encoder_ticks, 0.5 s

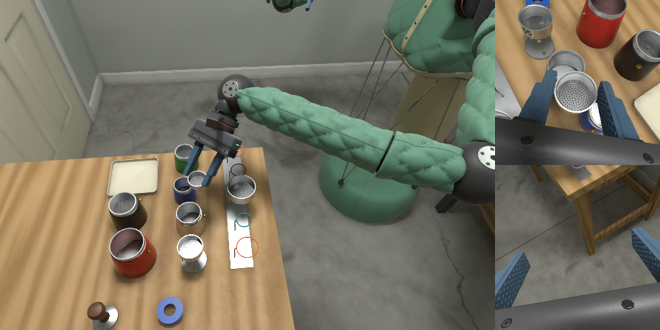R joints 48 30 -33 138 -116 87 14, 592 -5 278, 37 69 -61, 89 -45 3, 110. L joints 77 56 -80 97 -149 88 87, 921 490 134, 53 56 -63, 71 -70 -2, 44. Torso joints 622. Camera 903 949 757, -13 -60 -79, -98 18 3
2589,2389,1672,3614,733,3037,2206,110,2921,2682,1137,3152,354,3044,3040,44,622

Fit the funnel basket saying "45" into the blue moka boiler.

2590,2389,1672,3615,733,3037,2207,110,2920,2642,1131,3112,349,2973,2990,40,621
